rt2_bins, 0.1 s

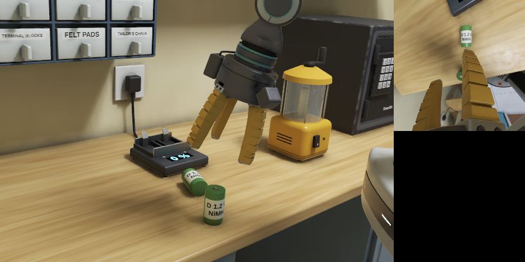R 411 -29 120, 28 -2 -96, -76 -62 -21, 75. Camera 400 664 371, 6 -95 -31, -99 -9 6

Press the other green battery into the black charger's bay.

0 128 134 126 137 129 102 66
